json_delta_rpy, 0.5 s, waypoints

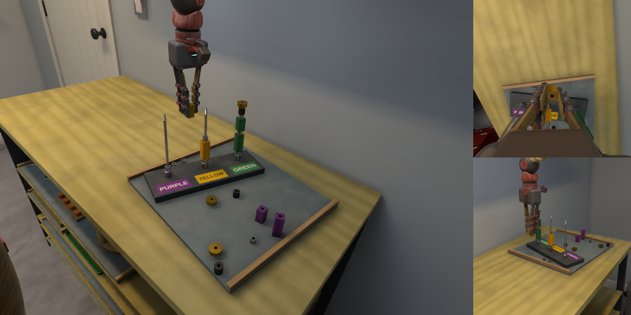R 698 -64 167, 1 0 -100, 93 -36 1, 19. Base. Camera 107 -547 496, 74 40 -54, 51 -85 8

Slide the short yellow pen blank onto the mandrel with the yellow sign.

{"arm": {"position": {"x": -38.1, "y": -64.8, "z": 78.8}, "rotation": {"roll": 0.1, "pitch": 0.2, "yaw": -7.7}, "grip": 0.10}, "base": {"forward": 0.1, "left": 0.0, "turn_left": 0.0}}
